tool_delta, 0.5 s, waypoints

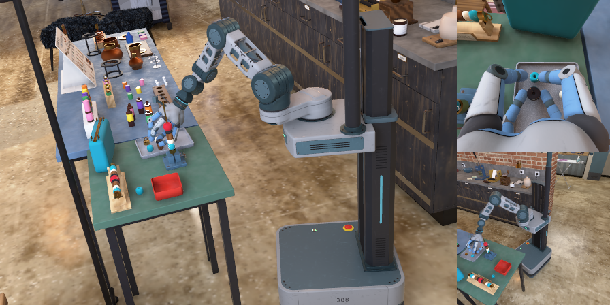R -413 955 1965, -67 71 -22, 25 50 83, 41, tips 0 -29 156, 25 0 155, 0 32 156, -32 0 157. Base. Camera 1013, -6 47 88, 99 12 0

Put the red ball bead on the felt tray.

R448439365498502504528t500484501i519500503m500513501r487500501 B500500500
